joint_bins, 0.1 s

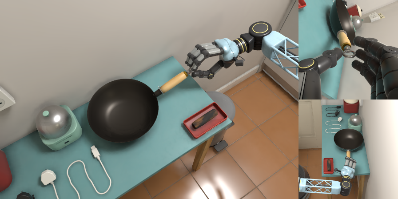R joints 46 102 84 72 -18 82 -73, 758 102 129, -35 92 -18, 34 30 89, 27, tips 0 -24 175, 30 19 177, 0 26 178, -30 20 177. Torso joints 499. Base. Camera 189 244 894, 50 5 -86, -3 -100 -7

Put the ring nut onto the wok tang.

128 128 128 129 128 128 128 45 128 126 128 128 128 128 128 130 128 128 128 128 128 128 128 128
